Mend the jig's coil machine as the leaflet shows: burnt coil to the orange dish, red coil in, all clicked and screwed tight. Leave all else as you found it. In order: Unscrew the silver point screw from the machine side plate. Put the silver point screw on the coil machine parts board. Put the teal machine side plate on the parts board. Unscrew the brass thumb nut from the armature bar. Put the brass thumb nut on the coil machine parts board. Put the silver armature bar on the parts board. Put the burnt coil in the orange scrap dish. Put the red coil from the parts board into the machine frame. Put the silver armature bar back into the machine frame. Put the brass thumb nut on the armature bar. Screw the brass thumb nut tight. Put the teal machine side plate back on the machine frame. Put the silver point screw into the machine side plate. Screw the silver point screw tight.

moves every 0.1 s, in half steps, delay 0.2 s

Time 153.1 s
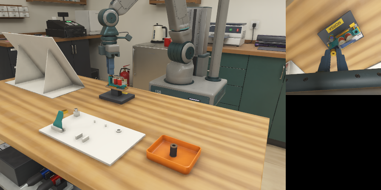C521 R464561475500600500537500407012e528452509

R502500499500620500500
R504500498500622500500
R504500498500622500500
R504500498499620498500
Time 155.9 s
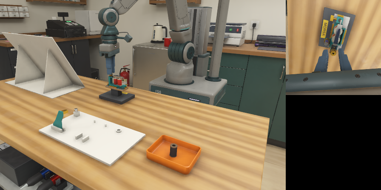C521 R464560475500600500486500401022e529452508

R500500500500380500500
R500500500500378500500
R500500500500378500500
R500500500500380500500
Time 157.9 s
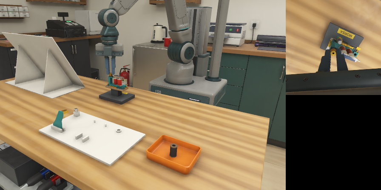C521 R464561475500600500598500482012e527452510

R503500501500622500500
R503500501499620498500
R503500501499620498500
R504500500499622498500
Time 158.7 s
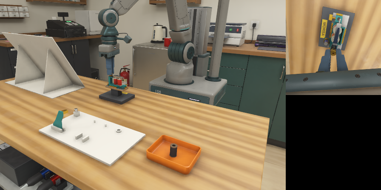C521 R464561475499600500461499408012e529452507

R504498498500620500500
R504498498500622500500
R501498497499620498500
R501496497499620498500
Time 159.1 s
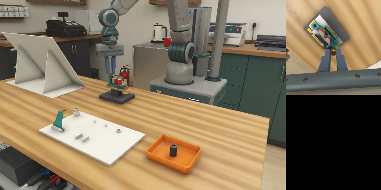C521 R464561475499600500401499483012e530452505

R501496497500592500500
R501496497500546500500
hold
hold
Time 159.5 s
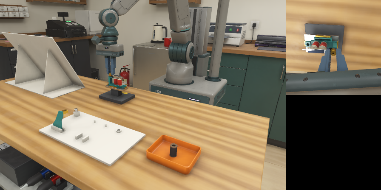C521 R464561475500600500410500544012e531452503

R501496497500498500511
hold
hold
hold
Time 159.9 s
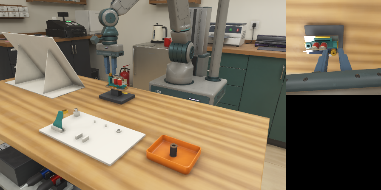C521 R464561475500600500411500546023e531452503

R500500500500492500500
R500498500498452501500
R498496501498408501500
R499496503500384500500
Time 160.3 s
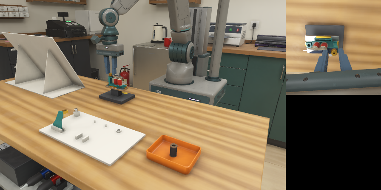C521 R464561475500600500408500540023e531452503

R501498502500380500500
R500500500500380500500
R500500500500380500500
R500500500500378500500
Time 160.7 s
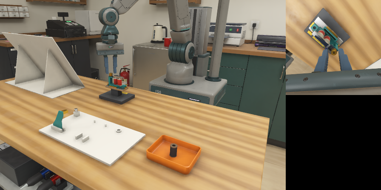C521 R464560475500600499409500459023e531452506

R500500500500378500500
R500500500500380500500
R498500501500380500500
R500500500500378500500
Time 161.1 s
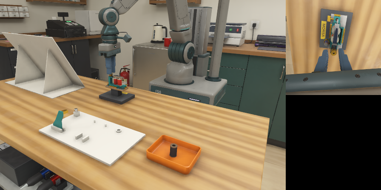C521 R464560475500600500475500403023e530452507

R500500500500378500500
R500500500500380500500
R500500500500380500500
R500500500500380500500
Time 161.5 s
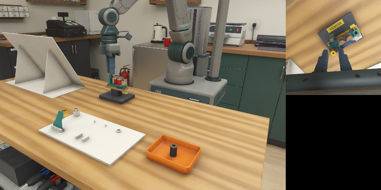C521 R464560475500600500568500427023e528451509

R500500500500380500500
R500502500500378500500
R500504500500378500500
R500504500500380500500
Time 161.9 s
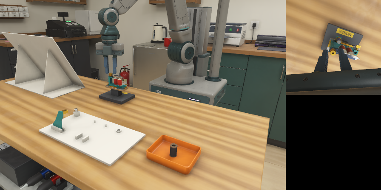C521 R464560475500600500600500496023e528451510

R500502500500390500477
R500502500500430500500
hold
hold
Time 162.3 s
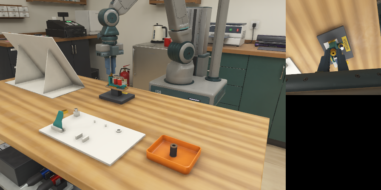C521 R464561475500600500571500571013e527452511

R501500502500508500500
R501500502500548500500
R500500500500594500500
R500500500500616500500
